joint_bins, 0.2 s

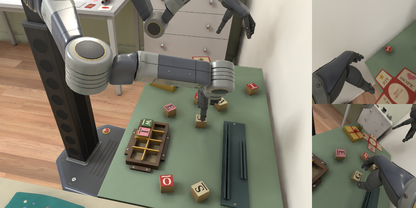R joints 36 74 -96 59 118 -72 -88, 522 -145 64, 0 0 -100, -22 98 0, 44, tips 15 17 125, 24 76 126, 6 76 126, -10 41 66, -21 39 59. L joints 5 36 -2 97 3 -96 -2, 561 219 172, 0 0 -100, -100 0 0, 96, tips 15 12 123, 21 -106 124, 4 -106 125, -13 -107 122, -28 -104 102. Torso joints 597. Base. Camera 589 -789 626, -25 72 -65, 95 32 -1

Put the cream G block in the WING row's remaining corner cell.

129 122 128 126 125 132 125 118 128 128 128 128 128 128 128 128 128 128 128 128 128 128 128 128 128 128 128 128 128 128 255 128 128 128 128 128 128 128 128 128 128 128 128 128 128 128 128 128 128 128
